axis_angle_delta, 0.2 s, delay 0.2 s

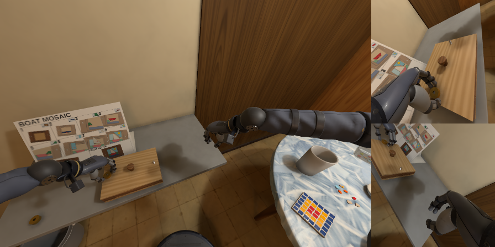R 483 -124 174, 0 0 -100, 70 71 0, 21, tips 15 29 124, 24 64 125, 6 64 125, -10 40 66, -22 39 60. L 389 352 68, -1 0 -100, -89 46 1, 34, tips 15 -22 124, 24 -72 126, 6 -71 126, -10 -40 66, -21 -40 59. Base. Camera 133 0 617, 73 0 -68, -1 -100 0

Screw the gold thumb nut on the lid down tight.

right position: 0.0 0.0 0.0; gripper: 2.1; thumb: 0.0 0.0 0.0; index: 0.0 0.0 0.0; middle: 0.0 0.1 0.0; little: 0.0 0.0 0.0
left position: 0.1 0.0 -0.1; rotation: 0.00 -0.01 1.00 28.9; gripper: 3.5; thumb: 0.0 0.0 0.0; index: 0.0 -0.1 0.0; middle: 0.0 0.0 0.0; ring: 0.0 0.0 -0.1; little: 0.0 0.0 -0.1
base: 0.0 0.0 0.0
